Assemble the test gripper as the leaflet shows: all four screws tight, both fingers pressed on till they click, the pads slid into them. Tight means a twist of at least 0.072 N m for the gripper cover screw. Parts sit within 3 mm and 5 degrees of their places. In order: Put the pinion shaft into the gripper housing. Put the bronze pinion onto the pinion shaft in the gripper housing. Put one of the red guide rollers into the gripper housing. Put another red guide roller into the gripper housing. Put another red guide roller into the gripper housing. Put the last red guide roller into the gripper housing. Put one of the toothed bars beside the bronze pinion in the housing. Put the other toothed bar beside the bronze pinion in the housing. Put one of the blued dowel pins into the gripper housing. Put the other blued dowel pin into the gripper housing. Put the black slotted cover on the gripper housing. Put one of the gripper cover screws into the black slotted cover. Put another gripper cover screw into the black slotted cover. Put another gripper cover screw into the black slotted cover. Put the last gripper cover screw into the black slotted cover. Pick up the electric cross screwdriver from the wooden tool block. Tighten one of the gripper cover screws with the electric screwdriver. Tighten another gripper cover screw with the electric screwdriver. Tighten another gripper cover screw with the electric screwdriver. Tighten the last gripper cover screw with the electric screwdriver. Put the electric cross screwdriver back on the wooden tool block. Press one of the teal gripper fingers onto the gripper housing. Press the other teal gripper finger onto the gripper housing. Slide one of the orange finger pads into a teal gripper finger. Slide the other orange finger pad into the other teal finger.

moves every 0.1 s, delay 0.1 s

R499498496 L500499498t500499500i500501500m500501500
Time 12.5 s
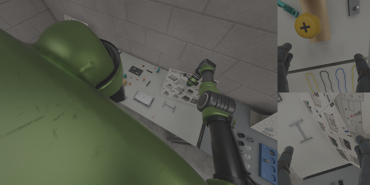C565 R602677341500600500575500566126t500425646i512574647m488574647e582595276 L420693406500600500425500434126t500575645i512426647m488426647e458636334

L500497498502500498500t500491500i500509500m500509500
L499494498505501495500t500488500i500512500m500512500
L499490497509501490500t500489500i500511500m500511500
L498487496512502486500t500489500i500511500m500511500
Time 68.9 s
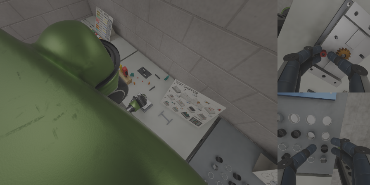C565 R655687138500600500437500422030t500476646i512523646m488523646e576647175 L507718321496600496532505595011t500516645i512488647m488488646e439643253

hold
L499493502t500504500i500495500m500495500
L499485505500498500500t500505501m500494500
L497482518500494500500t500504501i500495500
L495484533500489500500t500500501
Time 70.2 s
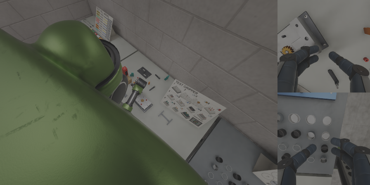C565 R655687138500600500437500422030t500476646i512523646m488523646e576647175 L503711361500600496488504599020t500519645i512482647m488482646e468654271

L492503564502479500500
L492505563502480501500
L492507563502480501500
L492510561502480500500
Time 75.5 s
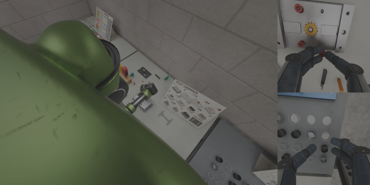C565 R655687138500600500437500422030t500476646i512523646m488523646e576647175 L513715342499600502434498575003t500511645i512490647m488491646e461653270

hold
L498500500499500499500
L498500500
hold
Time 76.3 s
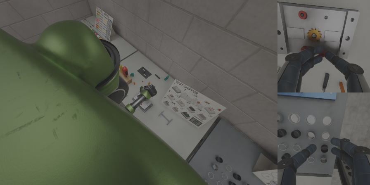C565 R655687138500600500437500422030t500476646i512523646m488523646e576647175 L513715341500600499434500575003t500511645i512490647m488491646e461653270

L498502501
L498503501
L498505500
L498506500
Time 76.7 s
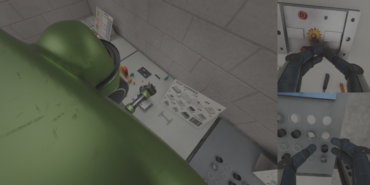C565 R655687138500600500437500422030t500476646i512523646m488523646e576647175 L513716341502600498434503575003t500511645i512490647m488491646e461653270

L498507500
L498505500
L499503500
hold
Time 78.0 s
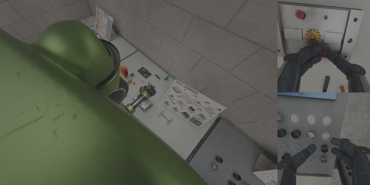C565 R655687138500600500437500422030t500476646i512523646m488523646e576647175 L513718341502600498434503575011t500515645i512486647m488487647e461653270

hold
Lt500502500
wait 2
L498492501t500504501i500497500m500497500
L498484504t500504501
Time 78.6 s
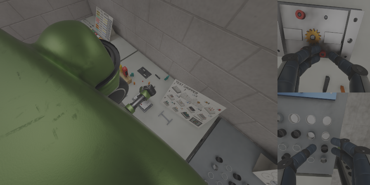C565 R655687138500600500437500422030t500476646i512523646m488523646e576647175 L513718341502600498434503575016t500518645i512485647m488485647e461653270

L498480517t500502500m500497500
L498482532
L499487549500501500500
L499492560501502501500
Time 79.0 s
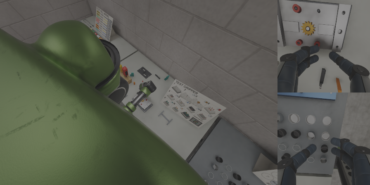C565 R655687138500600500437500422030t500476646i512523646m488523646e576647175 L513712348502600498434503575020t500520645i512482647m488482647e464654272

L498497565
L497500567501502501500
L497504566
L497509565502501501500
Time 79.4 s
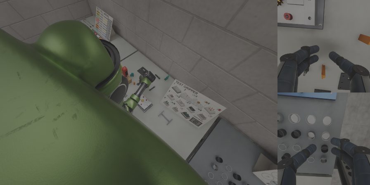C565 R655687138500600500437500422030t500476646i512523646m488523646e576647175 L512711374501600498436502577020t500520645i512482647m488482647e477654288

L498517559502501501500
L498524551502502501500
L499529535
L499530521
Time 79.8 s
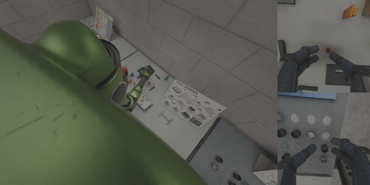C565 R655687138500600500437500422030t500476646i512523646m488523646e576647175 L512719392500600499438501578020t500520645i512482647m488482647e484651303

L499522508
hold
hold
hold
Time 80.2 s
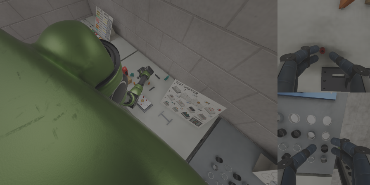C565 R655687138500600500437500422030t500476646i512523646m488523646e576647175 L512724394500600499438500578020t500520645i512482647m488482647e485651305

hold
L499505500
L500509500
L500512500501500499500
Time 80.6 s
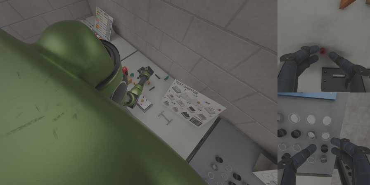C565 R655687138500600500437500422030t500476646i512523646m488523646e576647175 L512725394500600500438500578020t500520645i512482647m488482647e485651305

L500511500
hold
L499503500500500500500
hold
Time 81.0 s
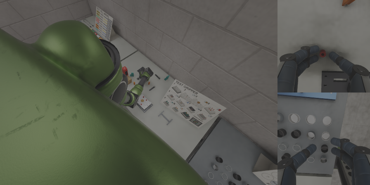C565 R655687138500600500437500422030t500476646i512523646m488523646e576647175 L512729395500600500438500578020t500520645i512483647m488482647e485650306

hold
Li500499500
Lt500496500i500505500m500505500
hold
Lt500496500
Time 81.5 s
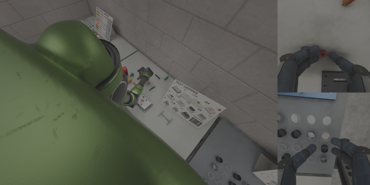C565 R655687138500600500437500422030t500476646i512523646m488523646e576647175 L512729395500600500438500578015t500517645i512485646m488485647e486650306

Lt500496500i500505500m500505500
Lt500496500i500505500m500505500
Lt500496500m500505500
Lt500496500i500505500m500505500
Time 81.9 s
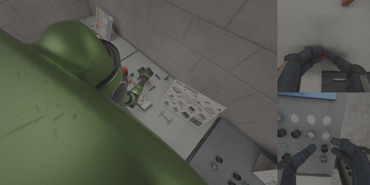C565 R655687138500600500437500422030t500476646i512523646m488523646e576647175 L512729395500600500438500578006t500513645i512490647m488490647e486650306

Lt500501500i500505500m500502500
Lt500498499i500502499m500502499
Lt500495497i500503498m500504498
Li500501498m500503498
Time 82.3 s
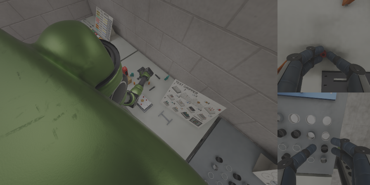C565 R655687138500600500437500422030t500476646i512523646m488523646e576647175 L512729395500600500438500578004t500513645i512492646m488492646e486650306

L498501499t500494498i500502499
Li500503499m500503499
hold
hold
L499493499
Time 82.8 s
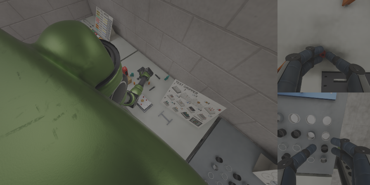C565 R655687138500600500437500422030t500476646i512523646m488523646e576647175 L512729395500600500438500578003t500512645i512492646m488491646e485650306

L499483497
L497471490
L495464479500499500500
L492464463
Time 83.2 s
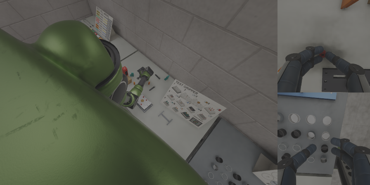C565 R655687137500600500437500422030t500476646i512523646m488523646e576647175 L512724393500600500438500578003t500511645i512491646m488491646e484651303

L490470450500499500500
L487479441
L487486437500499500500
L486492436499498500500
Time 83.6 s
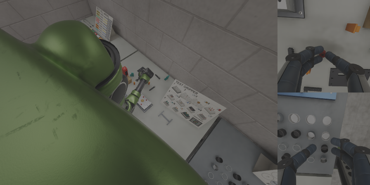C565 R655687138500600500437500422030t500476646i512523646m488523646e576647175 L508712375500600501437499578003t500511645i512491646m488491646e475655284

L487496436
L486499436499498500500
L486501436
L486504436
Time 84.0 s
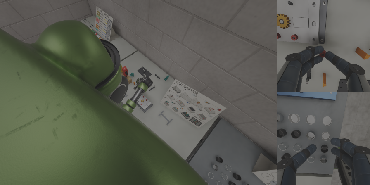C565 R655687138500600500437500422030t500476646i512523646m488523646e576647175 L504710352500600501435499576003t500511645i512491646m488491646e462653267

L487507439499499499500
L489511451
L491514465499498499500
L495511481
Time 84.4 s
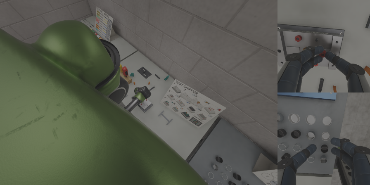C565 R655687138500600500437500422030t500476646i512523646m488523646e576647175 L500713332500600501434499575003t500511645i512491646m488491646e449649258

hold
L499502499500500500500
hold
hold
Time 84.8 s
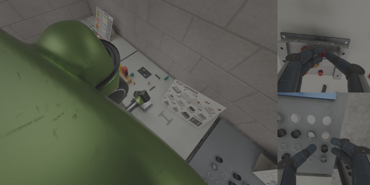C565 R655687138500600500437500422030t500476646i512523646m488523646e576647175 L499715329500600501434500575003t500511645i512491646m488491646e447648258

L499500500498500499500
L499500501497500498500
L499500501497500497500
L499501501497500497500t500497499m500505498
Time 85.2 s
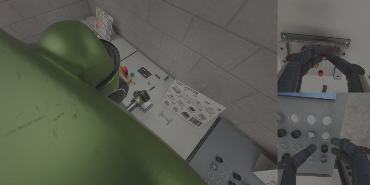C565 R655687138500600500437500422030t500476646i512523646m488523646e576647175 L499715329502600499434502575003t500511645i512491646m488491646e449648257

L498501501497500498500
L499501501497500498500
L499503501
L499506501499500499500
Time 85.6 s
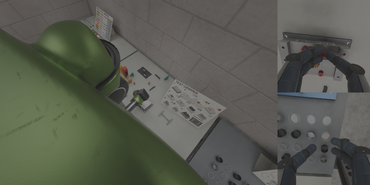C565 R655687138500600500437500422030t500476646i512523646m488523646e576647175 L499716329504600495434507575003t500512645i512491646m488492646e450648256

L499508500
L499508500
L499506500
hold
